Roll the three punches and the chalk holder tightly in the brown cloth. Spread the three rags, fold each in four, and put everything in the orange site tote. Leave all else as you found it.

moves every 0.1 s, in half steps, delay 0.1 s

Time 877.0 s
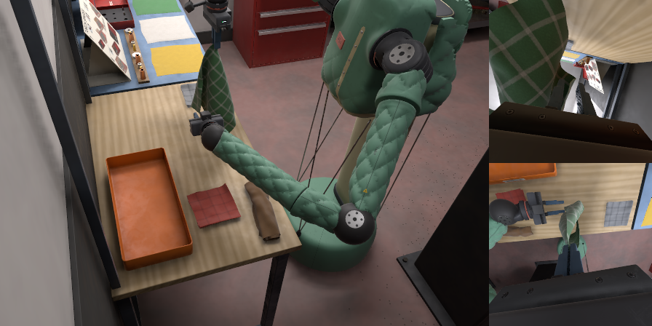C546 R485688560500600500456500590002e486623686 L470751550471531591405500470023e589742427

L493508529
L493508529e475510518
L494508524e478506515
L497506519
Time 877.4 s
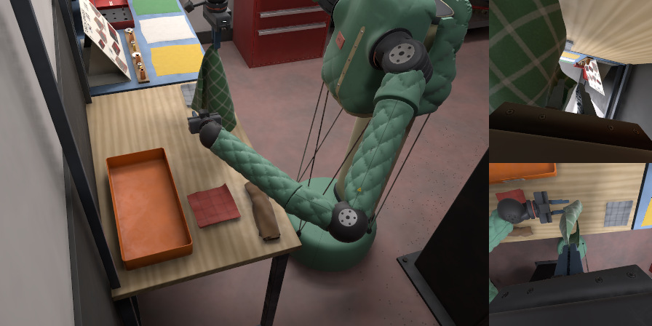C546 R485688560500600500456500590002e486623686 L468754555471531590405500469023e586743430

L499502513
hold
hold
hold
hold
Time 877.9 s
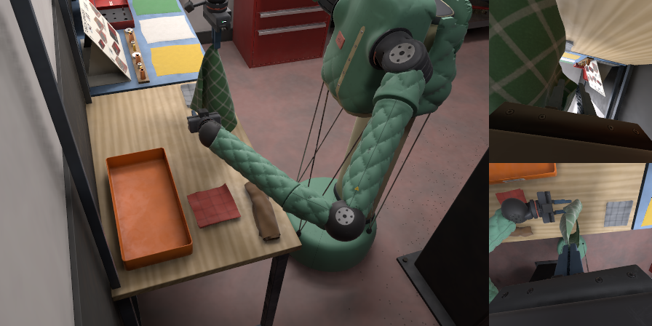C546 R485688560500600500456500590002e486623686 L468754557471531590405500470023e584744431

hold
hold
hold
hold
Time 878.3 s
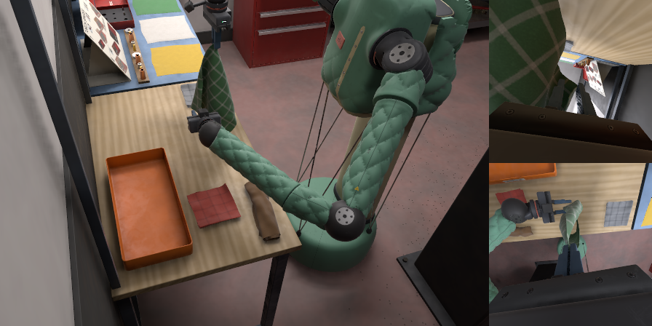C546 R485688560500600500456500590002e486623686 L468754557471531590405500469023e584744431

hold
hold
hold
hold
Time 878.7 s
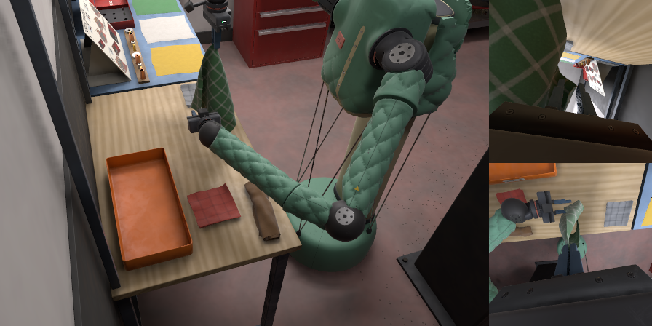C546 R485688560500600500456500590002e486623686 L468754557471531590405500469023e584744431

hold
hold
L500498503500500500476
hold
hold
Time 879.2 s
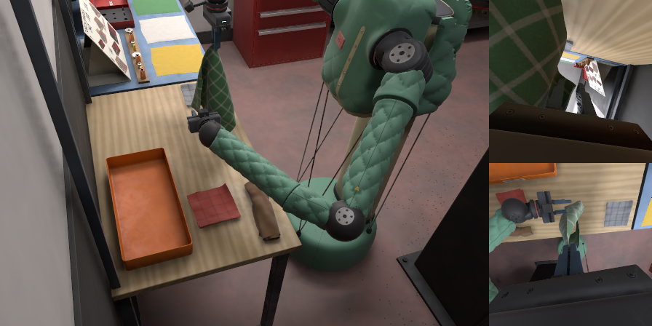C546 R485688560500600500456500590002e486623686 L468755557471531590405500469023e584744431

L503496503
hold
hold
hold
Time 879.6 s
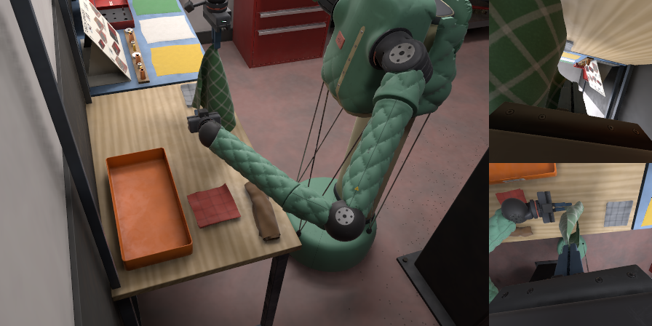C546 R485688560500600500456500590002e486623686 L468754557471531591405500469002e584744431

hold
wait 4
R506498500 L500496497496500502500
R508500494500502500500 L497492492492502503500
R511502488 L492488482488506505500
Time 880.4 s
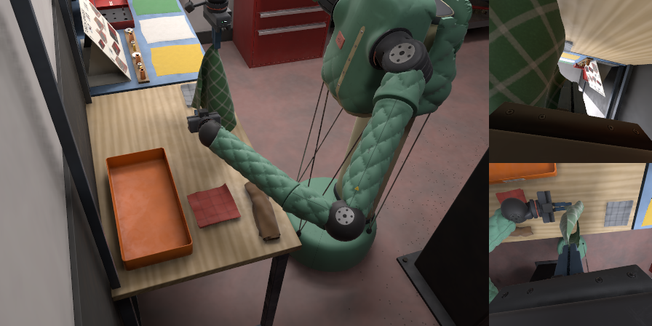C546 R485688559500600500456500590002e486623686 L468754556471532590405499470002e584743430

R513504482500502500500 L490486475483508507500
R516506479500504500500 L487482470479510508500
R520508478 L488480468478512510500
R519508479497504500500 L488480468478512510500
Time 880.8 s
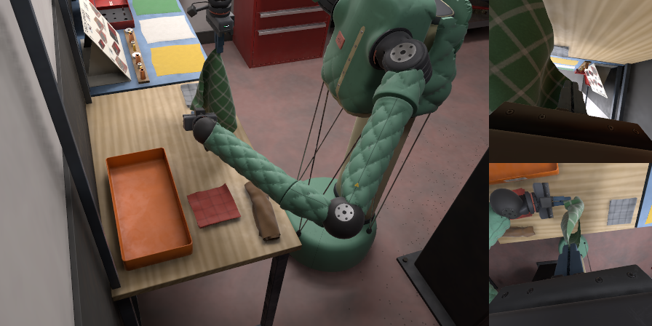C546 R488690555500600501459499591002e485622681 L465752551475542587403491476002e581738429

R519510479497504500500 L487478470477510511500
R520508481 L489476471475510510500
R522510482500504500500 L490476472475512510500
R522510482 L491476471477516511500e473462500
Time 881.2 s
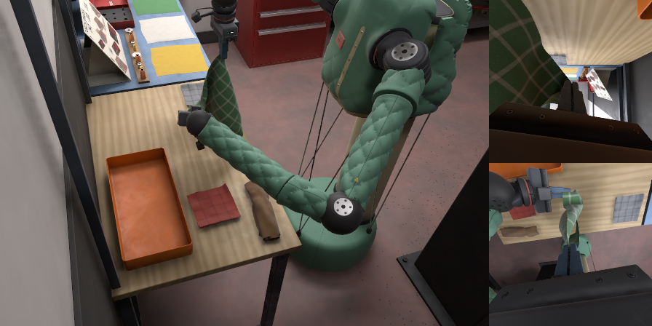C546 R491692550500600500461500592002e484622677 L462748544478554581403481486002e578730427

R519510482500502500500 L491476474478518510500
R519510485500502500500 L491474474477520511500
R520512486e494504471 L493472475477520511500
R520512486500502500500 L494470476477520511500
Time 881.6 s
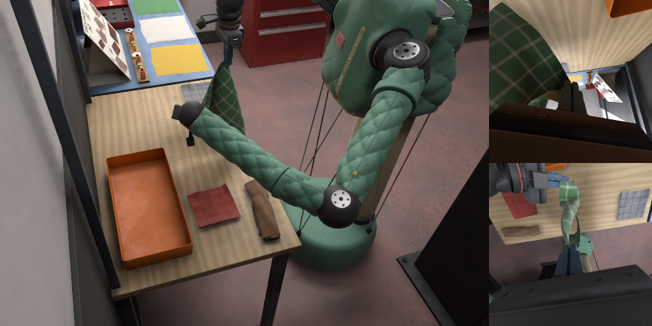C546 R495695546500600500462500593002e483622671 L460743537483565574404472503002e574722426

R522510487500504500500 L494470476477522511500
R522512487 L494468476477522511500
R522514487497502500500 L494470476477522511500
R523514486499502499500 L494470476477522511500
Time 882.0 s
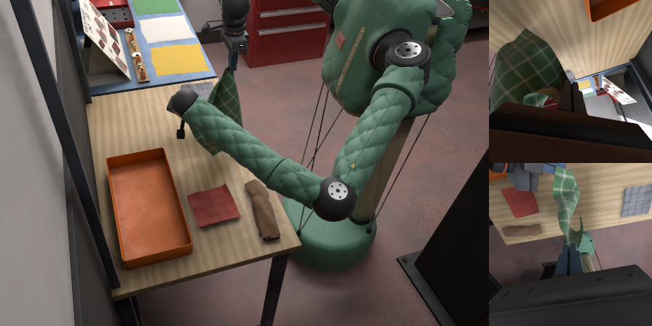C546 R499698543500600500464500593002e483621667 L459738532488575565408467522002e570714427

R522512487 L494470476477520511500
R520512486500502500500 L496470475477520511500
R522512485499504501500 L497468476477522511500
R522510485 L499468477478522510500e475464510
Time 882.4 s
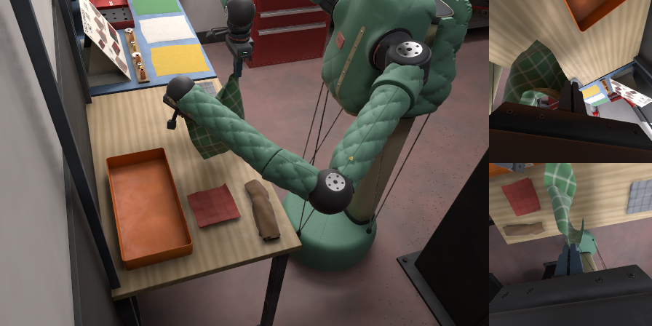C546 R503702539500600500465500594002e482622662 L457732526491584553416465541002e566707427

R520510486 L499470477478524507500
R520510486500502500500 L500470476479524505500
R519510485 L502472477478524504500
R519510485 L503472476478526504500
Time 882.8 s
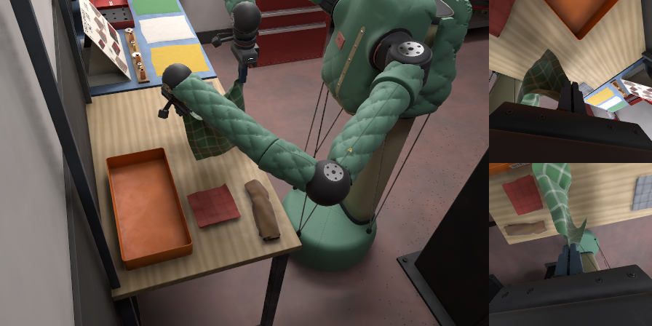C546 R507704536500600500467500594002e482622657 L457726521494591541427468560002e563700428

R519510485 L502472477479526503500
R519510485500502500500 L502472477479526503500
R519510485 L502470477479524503500
R520510483 L502472477479526503500
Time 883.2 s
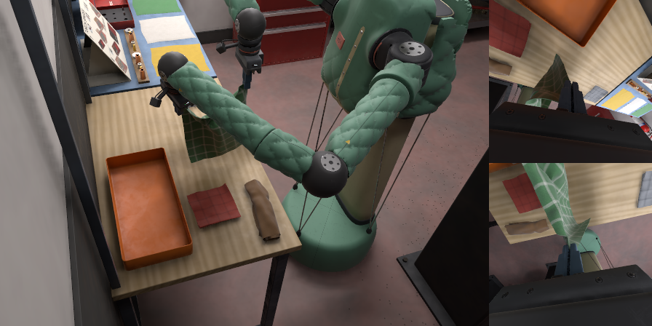C546 R511707532500600500468500595002e482622652 L457721515499596527440477577002e560693429

R520510483500502500500 L502472477479526503500e481466512
R519508485e498508469 L503472479479524503500e484468512
R519508485 L504470477479524503500
R519506485497502500500 L505472480479524503500
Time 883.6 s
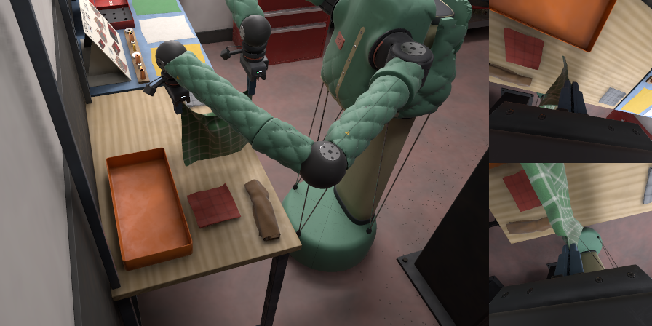C546 R514710528500600500469500595002e482622646 L457716510500599513455488589002e558686430

R515508486 L503476481482522502500
R511504491 L502482486487516502500
R508502494 L502486491490510502500
L503492497494506500500
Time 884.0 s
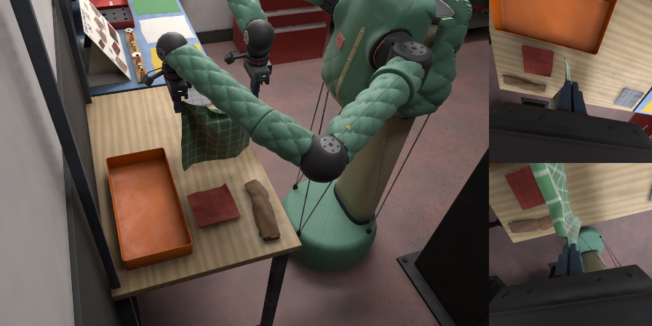C546 R517711525500600499469501595002e483622642 L458712506500600502468498595002e557681431

hold
hold
hold
R503498503
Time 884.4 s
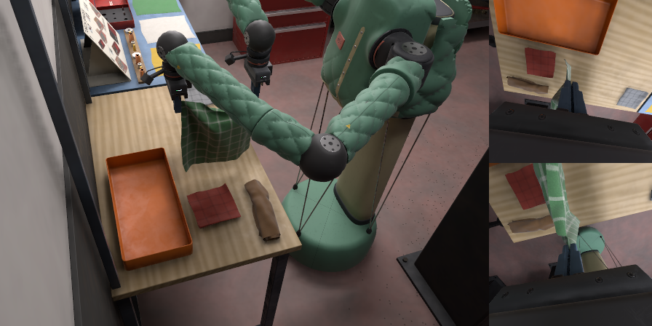C546 R517712524500600499469501595002e483622641 L458712505500600500470500595002e557680431

hold
hold
hold
hold
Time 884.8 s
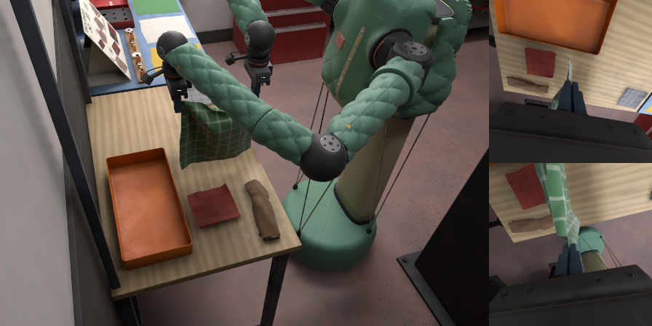C546 R517712524500600499469501595002e483622641 L458712505500600500470500595002e557680431

hold
hold
hold
hold
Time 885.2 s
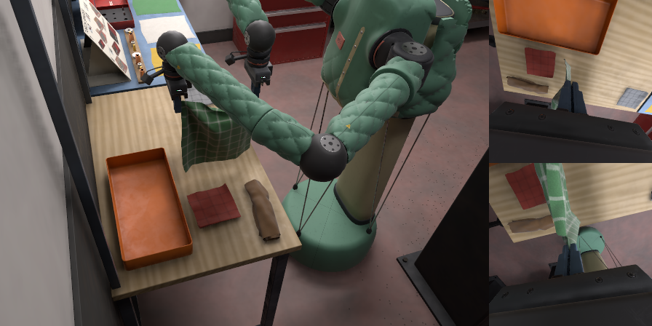C546 R517712524500600499469501595002e483622641 L458712505500600500470500595002e557680431

hold
hold
hold
hold
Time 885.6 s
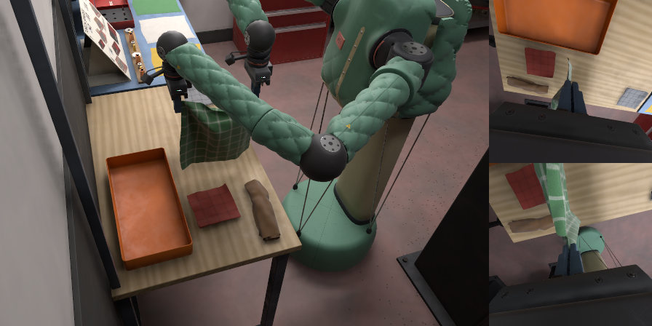C546 R517712524500600499469501595002e483622641 L458712505500600500470500595002e557680431

hold
hold
hold
hold
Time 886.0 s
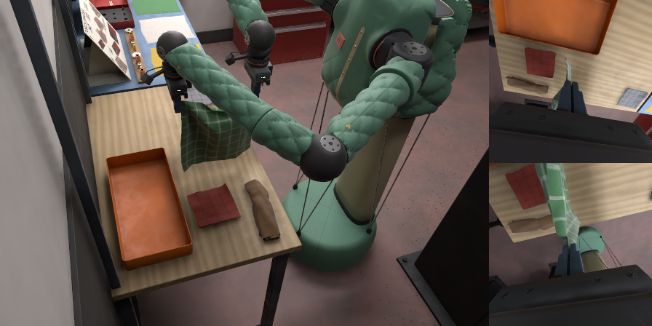C546 R517712524500600499469501595002e483622641 L458712505500600500470500595002e557680431

hold
hold
hold
hold
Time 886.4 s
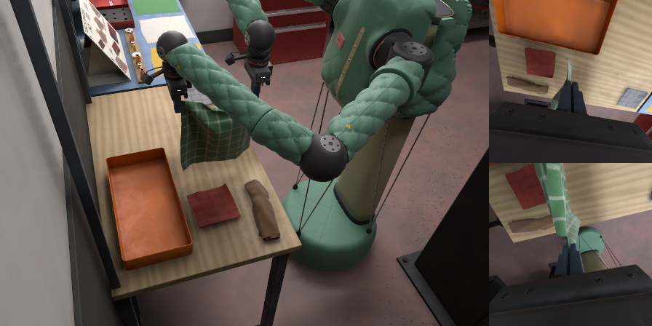C546 R517712524500600499469501595002e483622641 L458712505500600500470500595002e557680431

hold
hold
hold
hold
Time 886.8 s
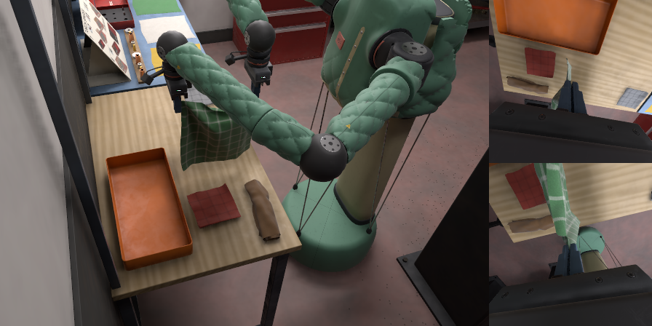C546 R517712524500600499469501595002e483622641 L458712505500600500470500595002e557680431

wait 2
R502502507 L500500506
R502506510 L499506510
R502514515 L497514516
R501520520501500501500 L495520520
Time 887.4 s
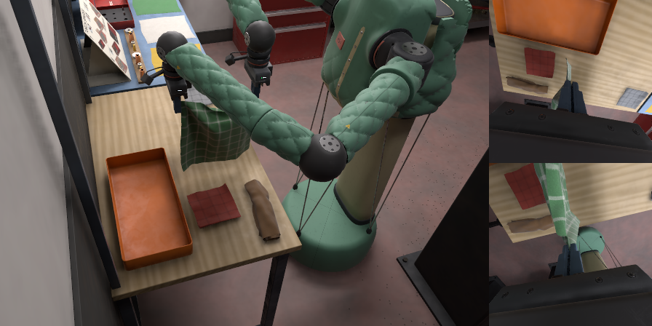C546 R517713525500600499469501595002e482623642 L457713506500600500470500595002e557680431

R500526524 L493524523
R501528525 L493526523
R500528527 L493526526497500500500
R499526528499500499500 L493526526
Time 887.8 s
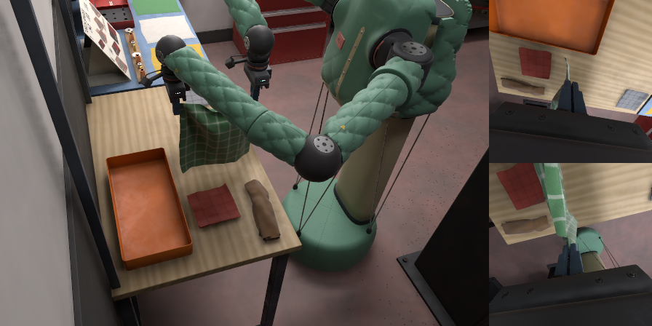C546 R517718529499600500469500595002e481625644 L456718510500600501470500595002e554683433

R497524530497500497500 L493524529496500499500e471506523
R499524531494500497500e487528526 L492522530496500499500e472506526
R499522531 L492520530494500500500
R497520530496502499500 L492520527494500500500
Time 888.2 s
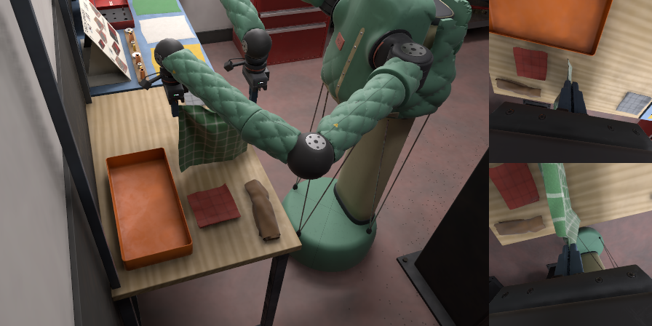C546 R516724535501600498469502595002e479629649 L454724515501600498470502595002e550684437

R497524530496502499500 L493524529496500499500
R496522531494500497500 L492522530494500497500
R496522531494500497500 L492522530494500497500
R493522532494500497500 L492522530496500499500
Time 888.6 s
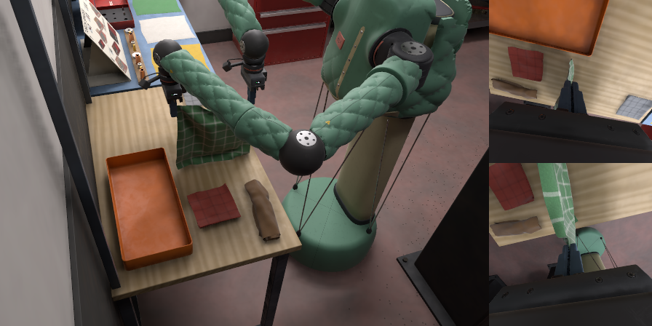C546 R516729541502600495470506595002e478632656 L452729520502600494470506595002e546686441

R493522529494500500500 L493522529496500499500
R494524527494500500500 L495524530494500500500
R496524526496500499500 L494522527493500499500
R496526529494500497500 L494524527
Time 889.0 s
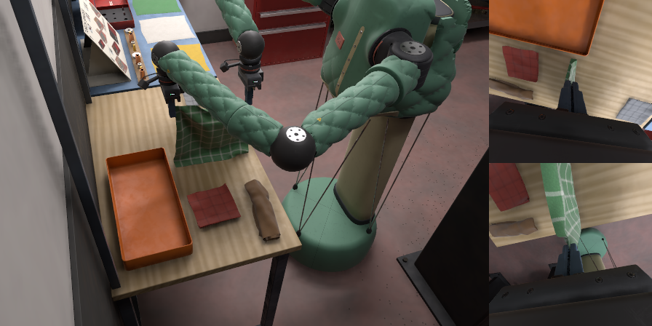C546 R514734546503600491470510595002e476636663 L450734526503600491470510595002e541688446

R494524527e492530536 L494524527496500499500
R493524526496500499500e495526530 L494526527494500497500
R494526524496500499500 L494524524494500497500
R496526526494500497500 L494526527496500499500
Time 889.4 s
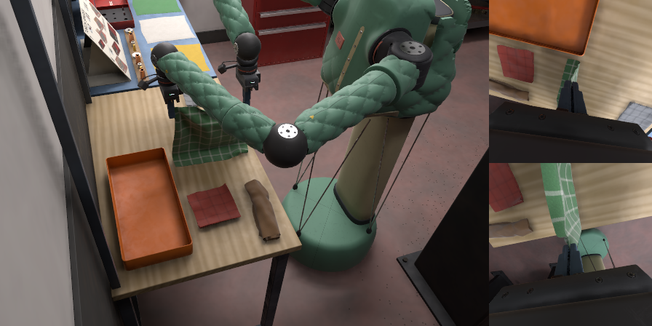C546 R512740552504599488470513594002e475640670 L448740531504599487470514594002e537690450

R494526527494500497500 L494524524494500500500
R494526524496500499500 L496524526494500500500
R494526524494500500500 L494524524496500499500e475510534
R496526523494500500500 L494526524496500499500
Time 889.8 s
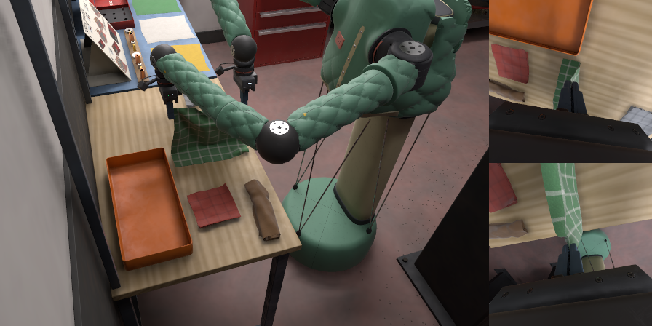C546 R510746557506599484470517594002e475646678 L446746537505598483470517594002e533692456

R494526524494500497500 L494524524494500497500
R496524523496500499500 L497524521494500497500
R498514514 L498514514
hold
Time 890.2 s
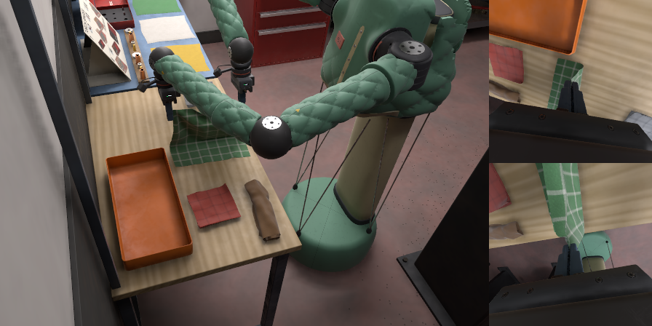C546 R509752562507598480470521593002e475651685 L445752541507598480470521593002e529693461

R503498497500500500500
R504496496
hold
hold
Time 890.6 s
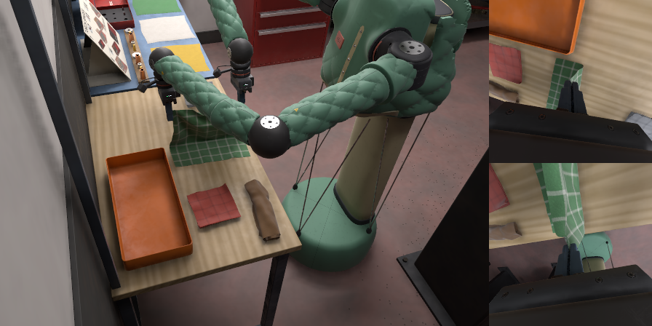C546 R509753563506598480470521593002e475652686 L445753542507598480470522593002e528694462

R504498498
R503498497 L504496498
hold
hold
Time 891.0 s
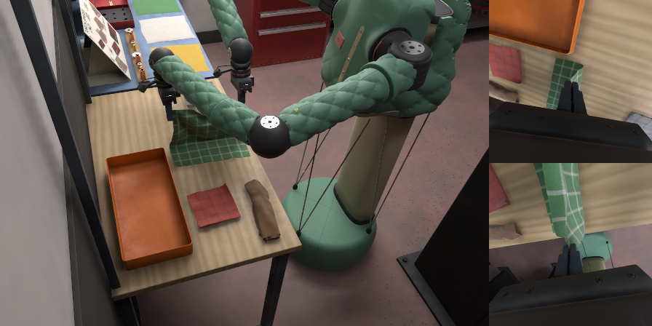C546 R509753562506598480470521593002e475652686 L445753542507598479470522593002e528694462

hold
hold
hold
R500510508497500500500e499514510 L499510507497500500500
R498522517496500499500e500526524 L495522517496500499500
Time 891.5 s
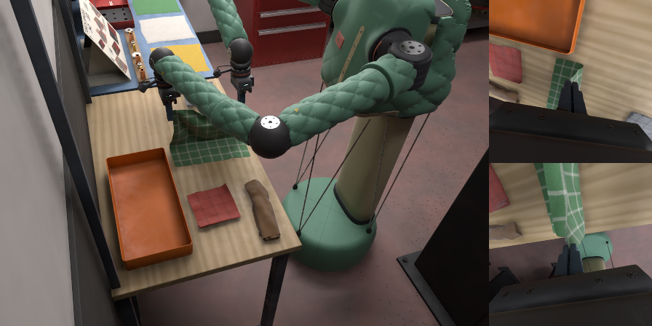C546 R509753562506598480470521593002e475652686 L445753542507598479470522593002e528694462

R496528523494500497500e502532531 L494528524493500499500
R494528524494502497500 L494528524
R496528523494500497500 L496526523496500499500
R497528521496500499500 L497526521496500499500
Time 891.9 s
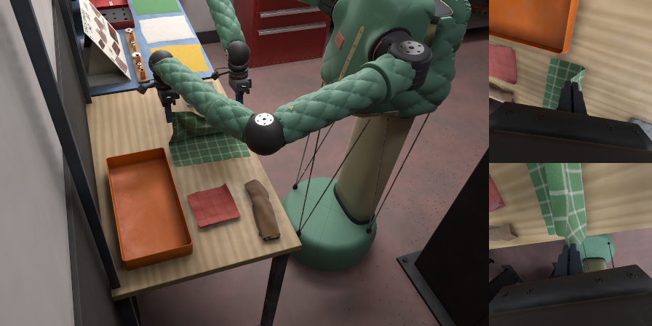C546 R507759567508597476471525592002e476656692 L443759547508597476470525592002e525696467

R497526519496500499500 L497526521493500499500
R495526520494500500500 L497528519
R496528523493500499500 L496528523496502499500
R496528523e506530532 L494526522496500499500
